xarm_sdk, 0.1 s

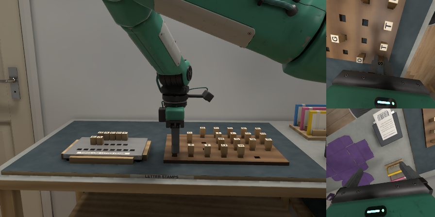R 574 64 246, 0 0 -100, 0 100 0, 110. L 336 603 49, 1 -1 -100, -97 -24 0, 16. Base. Camera -357 418 320, 93 30 -22, 30 -95 -1
right.set_servo_cartesian([574.2, 64.3, 246.1, -179.9, -0.1, 180.0])
right.set_gripper_position(850)
left.set_servo_cartesian([335.8, 603.5, 48.7, -179.7, -0.8, -76.0])
left.set_gripper_position(123)
base.move(0.0, 0.0, 0.0)

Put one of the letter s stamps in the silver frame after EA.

right.set_servo_cartesian([574.2, 64.4, 246.0, -179.8, -0.1, 180.0])
left.set_servo_cartesian([335.5, 604.2, 59.3, -179.7, -0.8, -76.0])
left.set_gripper_position(0)
